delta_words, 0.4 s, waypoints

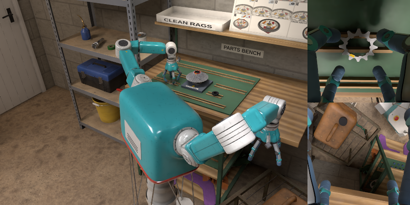R 377 821 850, 0 100 0, -44 0 90, 126, tips 0 -73 123, 72 0 123, 0 72 123, -72 0 123. L 51 921 1659, -1 100 0, 99 1 15, 62, tips 0 38 123, 38 0 124, 0 -37 123, -37 0 123. Base. Camera 1824, -4 55 83, 100 7 0

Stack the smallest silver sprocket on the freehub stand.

R away 1i500500500r500500500 L right 2 tipaway 0 close 1t500499500i500500500m500500500r500500500 B501500500
